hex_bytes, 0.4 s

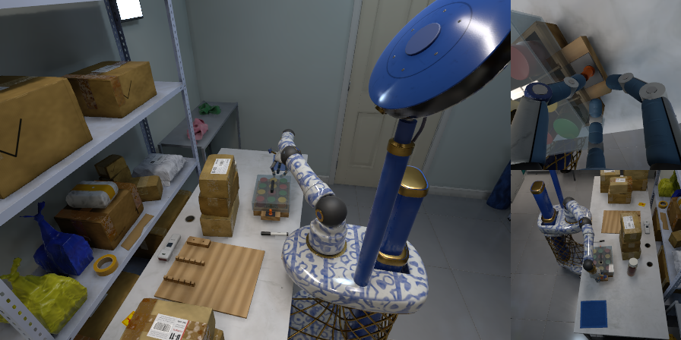R 104 954 1374, -22 97 -9, 89 24 38, 31, tips 0 -23 148, 20 12 146, -21 12 147. Base. Camera 1041, -2 56 83, 100 3 0

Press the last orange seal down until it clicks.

7FD7815CD800800800C878007FE7F1800800800800800800800800800
